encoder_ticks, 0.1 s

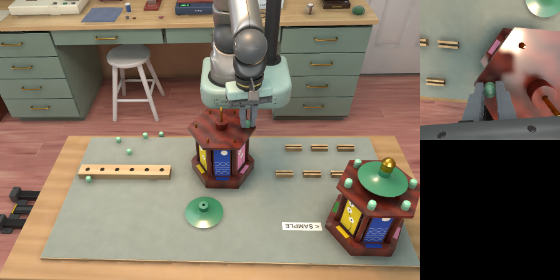R joints 13 9 21 122 -4 50 1, 430 48 191, 0 0 -100, 17 -99 0, 15. Torso joints 518. Camera 1188 8 820, -74 -6 -67, -5 100 -4
2193,2154,2292,3432,2001,2616,2062,15,518

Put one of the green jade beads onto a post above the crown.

2191,2156,2291,3437,1995,2605,2067,0,518
